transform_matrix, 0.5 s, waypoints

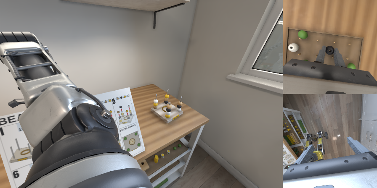R 305 -351 446, 0 0 -100, 0 -100 0, 110. L -218 689 51, -41 4 -91, 9 100 0, 27. Base. Head 62 30. Camera 82 80 466, 41 77 -50, 88 -47 0
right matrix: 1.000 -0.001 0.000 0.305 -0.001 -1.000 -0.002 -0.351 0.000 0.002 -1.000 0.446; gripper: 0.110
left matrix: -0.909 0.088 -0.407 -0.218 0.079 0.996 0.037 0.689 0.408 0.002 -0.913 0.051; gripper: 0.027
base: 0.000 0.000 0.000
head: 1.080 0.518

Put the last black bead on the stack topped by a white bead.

right matrix: 1.000 -0.001 0.000 0.305 -0.001 -1.000 -0.001 -0.352 0.000 0.001 -1.000 0.446
left matrix: -0.707 0.633 -0.316 -0.059 0.577 0.775 0.259 0.700 0.409 0.000 -0.913 0.100; gripper: 0.012
head: 1.078 0.519
